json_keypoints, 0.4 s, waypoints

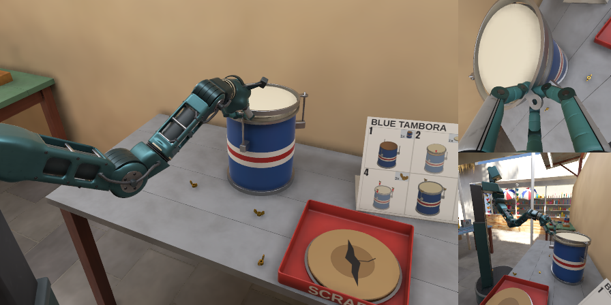R 414 -609 315, 42 -43 -80, -61 52 -60, 0, tips 0 -13 154, 3 2 145, -5 3 144. Base. Camera -520 -302 831, 80 -22 -55, -29 -96 -4
{"arm": {"points": [364.0, -556.9, 410.3, 420.3, -614.2, 320.7, 408.2, -603.9, 308.6], "thumb": [0.0, -13.3, 153.5], "index": [2.8, 1.6, 144.9], "middle": [-4.6, 2.6, 143.9]}, "base": [0.0, 0.0, 0.000]}

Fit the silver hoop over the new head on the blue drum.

{"arm": {"points": [360.0, -553.9, 401.4, 428.3, -621.4, 324.8, 397.3, -594.9, 291.8], "thumb": [0.0, 24.0, 125.5], "index": [-25.0, -14.3, 118.5], "middle": [18.8, -10.6, 122.5]}, "base": [-0.2, 0.0, 0.000]}
